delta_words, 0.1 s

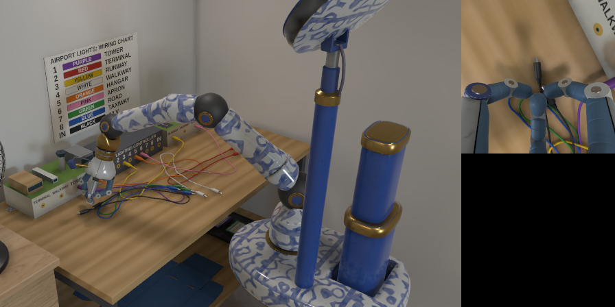R -391 926 1418, -26 95 -19, 8 22 97, 16, tips 0 -18 132, 16 8 133, 10 -6 110. Base. Camera 960, 2 46 89, 100 -4 0

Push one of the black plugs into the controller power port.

R open 4t500499501i500500500m506496486 B500500500
